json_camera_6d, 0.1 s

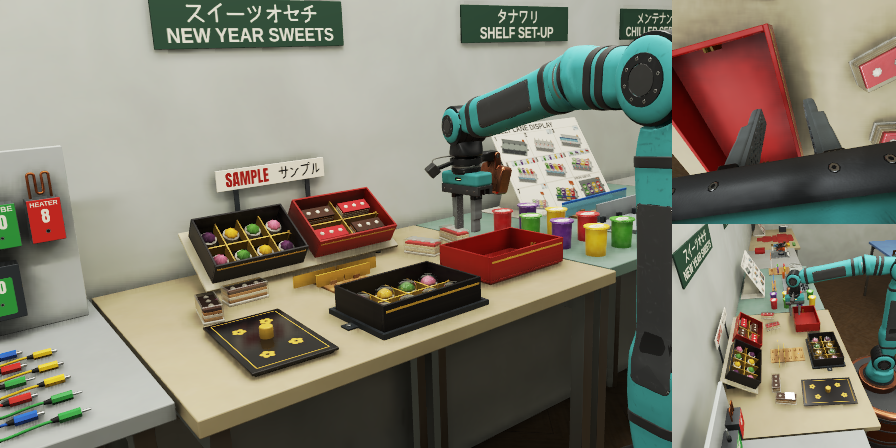R 297 2 1360, 7 97 21, -54 -14 83, 41. Camera 1246, -7 -97 -22
{"arm": {"position": [0.297, 0.002, 1.360], "rotation": [-0.841, 0.171, -0.513, -0.537, -0.144, 0.831], "gripper": 0.041}}

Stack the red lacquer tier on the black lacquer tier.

{"arm": {"position": [0.297, 0.004, 1.361], "rotation": [-0.841, 0.173, -0.513, -0.536, -0.144, 0.832], "gripper": 0.041}}
